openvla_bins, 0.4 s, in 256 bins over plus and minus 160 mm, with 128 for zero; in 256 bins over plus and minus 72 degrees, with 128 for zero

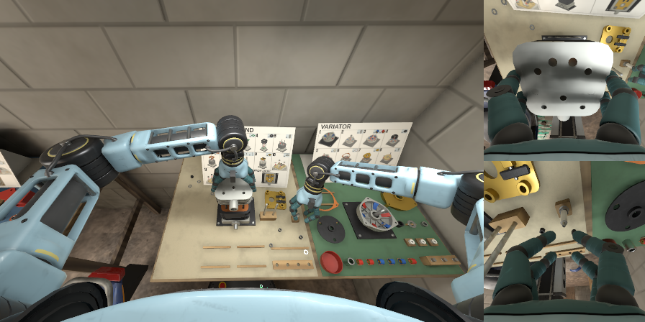R 231 210 627, -9 84 54, 97 20 -15, 23, tips 19 -20 131, 19 20 131, -19 19 131, -19 -20 131. L -25 78 541, -1 62 78, 100 0 1, 112, tips 19 65 131, 19 -69 129, -19 -68 129, -19 65 131. Base. Head 0 52. Camera 1526, 0 -62 -79

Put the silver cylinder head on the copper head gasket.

128 128 128 128 128 128 53 128 128 128 128 128 128 128 128 128 128 128 128 128 131 132 128 128 128 234 128 128 128 128 128 128 128 128 128 128 128 128 128 128 128 128 128
